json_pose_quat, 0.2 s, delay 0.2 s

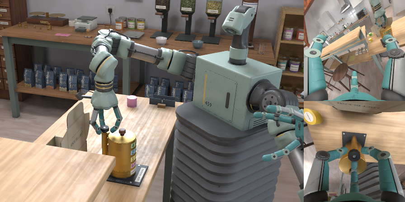R 492 -157 178, 0 0 -100, -96 -28 0, 39, tips 0 -28 146, 23 14 147, -24 13 147. L 269 339 344, 80 -60 -7, -60 -80 -4, 142, tips 0 82 147, 71 -41 147, -71 -41 147. Base. Camera 1044 875 801, -54 -74 -40, -82 58 4
{"right": {"position": [0.492, -0.157, 0.178], "rotation": [0.002, 0.801, -0.599, -0.001], "gripper": 0.039, "thumb": [0.000, -0.028, 0.146], "index": [0.023, 0.014, 0.147], "middle": [-0.024, 0.013, 0.147]}, "left": {"position": [0.269, 0.339, 0.344], "rotation": [0.202, 0.689, -0.247, 0.651], "gripper": 0.142, "thumb": [0.000, 0.082, 0.147], "index": [0.071, -0.041, 0.147], "middle": [-0.071, -0.041, 0.147]}, "base": [0.000, 0.000, 0.000]}

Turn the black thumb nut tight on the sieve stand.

{"right": {"position": [0.493, -0.157, 0.179], "rotation": [0.002, 0.978, -0.210, 0.002], "middle": [-0.023, 0.013, 0.147]}, "left": {"position": [0.268, 0.339, 0.344], "rotation": [0.201, 0.688, -0.247, 0.652]}}
